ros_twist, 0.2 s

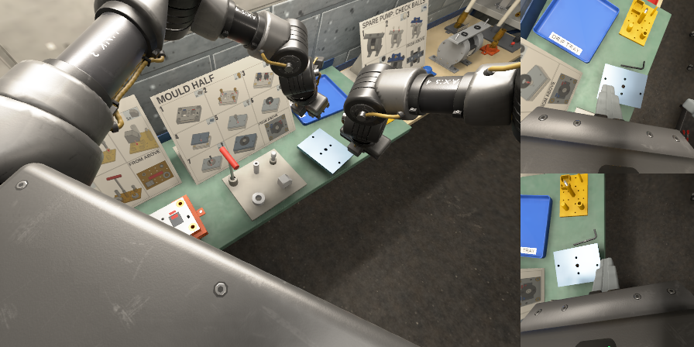R 625 -53 170, 46 -18 -87, -35 -94 0, 0. L 679 118 185, 46 -17 -87, -34 -94 0, 0. Base. Head 25 58. Camera 113 29 731, 48 22 -85, 42 -91 0

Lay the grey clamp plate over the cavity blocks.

right_twist: {linear: {x: 0.074, y: 0.029, z: -0.143}, angular: {x: 0.00, y: -0.02, z: -0.06}}
right_gripper: {position: 0.000}
left_twist: {linear: {x: 0.112, y: 0.029, z: -0.134}, angular: {x: 0.00, y: -0.02, z: -0.10}}
left_gripper: {position: 0.000}
cmd_vel: {linear: {x: 0.000, y: 0.000}, angular: {z: 0.00}}
head: {pan: 0.00, tilt: 0.00}
